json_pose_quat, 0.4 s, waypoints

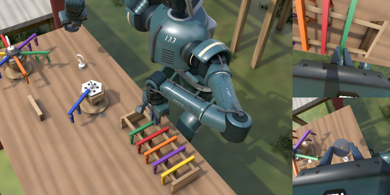R 346 -360 978, -9 -51 -85, -98 17 0, 52. L 300 217 861, 0 0 -100, -2 -100 0, 11. Base. Camera 809 874 1892, -39 -55 -74, -82 57 1
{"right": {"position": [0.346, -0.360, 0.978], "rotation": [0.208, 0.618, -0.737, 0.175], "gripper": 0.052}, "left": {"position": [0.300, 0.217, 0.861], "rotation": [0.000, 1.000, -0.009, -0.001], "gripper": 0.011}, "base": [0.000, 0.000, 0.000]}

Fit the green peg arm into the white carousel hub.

{"right": {"gripper": 0.042}, "left": {"position": [0.301, 0.216, 0.882], "rotation": [0.001, 1.000, -0.011, -0.001], "gripper": 0.000}}
